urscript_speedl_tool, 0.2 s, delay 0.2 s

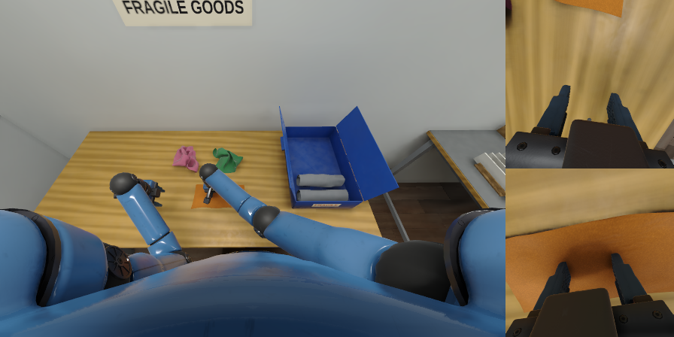R -180 816 352, 0 100 0, 100 0 0, 60. L -423 718 293, 0 98 18, 0 18 -98, 54. Base. Head 0 58. Camera 830, 0 85 53, 100 0 0

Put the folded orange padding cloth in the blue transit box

speedl(in_tool([-0.005, 0.002, 0.001, 0.00, 0.00, 0.00]), a=5) # right
rq_move(108) # right
speedl(in_tool([0.000, 0.000, 0.000, 0.00, 0.00, 0.00]), a=5) # left
rq_move(108) # left
set_base([0.000, 0.000, 0.00])
set_head([0.00, 0.00])
